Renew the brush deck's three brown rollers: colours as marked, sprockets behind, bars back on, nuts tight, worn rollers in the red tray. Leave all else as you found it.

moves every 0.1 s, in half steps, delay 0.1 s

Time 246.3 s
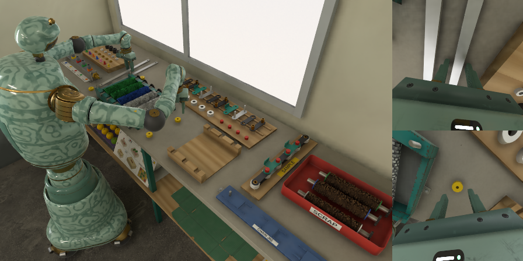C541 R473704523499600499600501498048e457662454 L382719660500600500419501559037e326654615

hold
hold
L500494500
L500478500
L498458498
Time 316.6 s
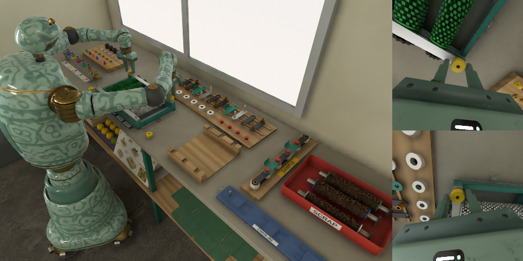C541 R463700549500600500473500404039e455651478 L393701622500600500403500524040e321643617

R498500500500382500500 L498498498500384502500
R498500500500382502500 L498498500500382502500
R500500500500384502500 L500500498500382500500
R500498498500384500500 L500500498500382500500e500526500
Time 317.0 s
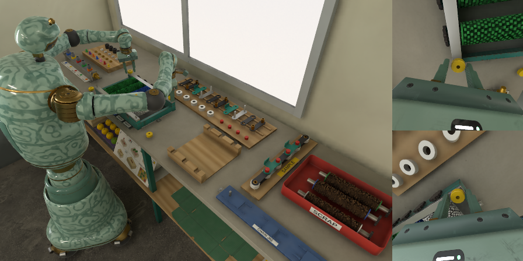C541 R463701550500600500559500419039e454657478 L393701622500600500420500439040e321647617

R498498498500382500500 L500498498500382500500
R498500500500382500500 L500498500500382500500
R500500500500382500500 L500500500500384502500
R500500498500388500500 L498500498500390502500
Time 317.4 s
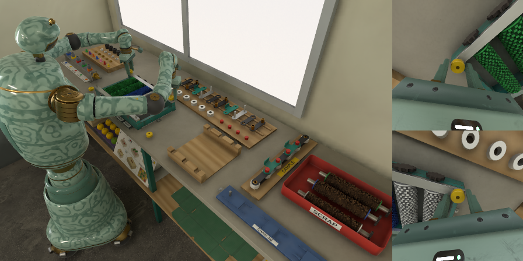C541 R463701550500600500600500495039e453662480 L393701622500600500498500400040e322652617

R498498498500428502500 L500498498500428500500
R498498500500478500483 L500500498500478500483
R498500500500542500500 L498498500500542500500
R498500498500594500500 L498498500500594498500
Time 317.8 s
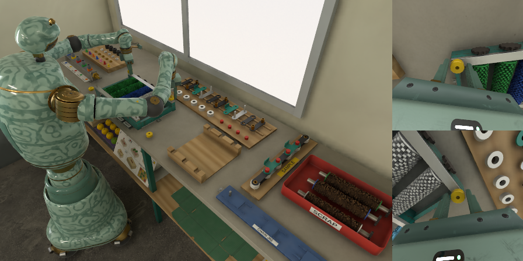C541 R463700549500600500595500532031e453663480 L393702622499600500534500406040e322652617

R498500498500614500500 L500500500500614498500
R498500498500620498500 L500500498500618500500
R498500498500620498500 L500498500500618500500
R498500500500618498500 L500498500500616498500
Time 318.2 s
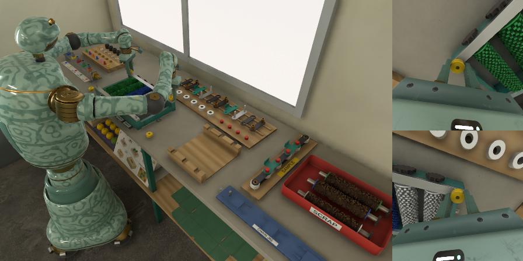C541 R463700549500600500587500451031e454657478 L393702622499600500452500412031e322648617

R500500500500620500500 L500498502500618498500
R500500498500618500500 L500498502500618500500
R500500498498620500500 L500498502502620498500
R500500498498620500500 L500498502502618498500
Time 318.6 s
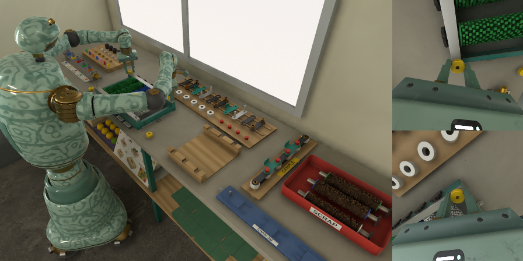C541 R463701550500600500515500401031e455652478 L393702622499600500401499483031e322644617

R500500498498618498500 L500498502500618498500
R500500498498618498500 L500498502500618498500
R500500498498618500500 L502498502500618498500
R500498498500618500500 L502498502500618498500
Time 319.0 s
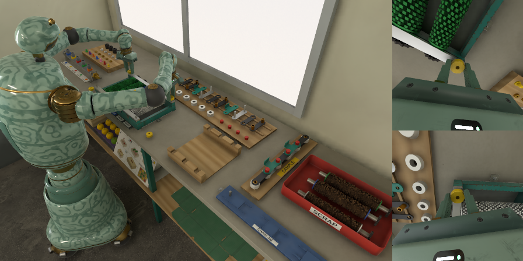C541 R463701550500600500432500427031e455646477 L393702622499600500425499566031e322641617

R500498498500618500500 L502498502499618496500
R500498498500618500500 L502498502499618496500
R500498498498618500500 L502498502500618498500
R500498498498616500500e496468503 L502498502500616498500
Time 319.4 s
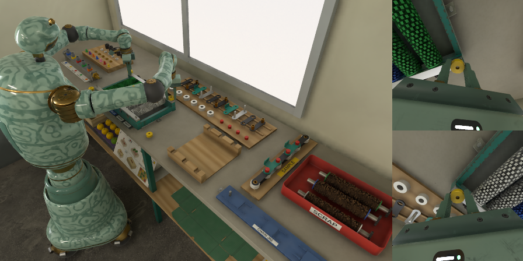C541 R463701550500600500400500508031e455641478 L393702622499600500505500600031e322638617

R500498498500618498500 L502498502500618498500
R500498498500618498500 L502498500500620498500
R502498500500616500500 L502498500500616500500
R502498500500620500500 L502498500500618500500
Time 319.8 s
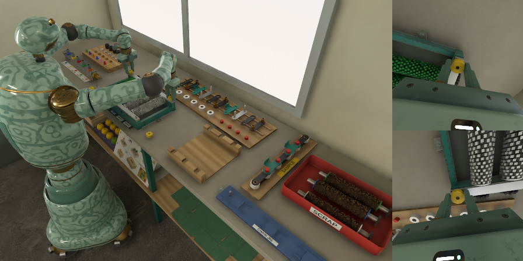C541 R463701549500600500442500581031e454635479 L393702622500600500581500559031e322635616

R502498500500624498500 L502498500500620500500
R502498498500614498500e491468509 L502498500498610500500
R500498498500570500500 L502498500498568500500
R500498498500526500500 L502498500500524500500
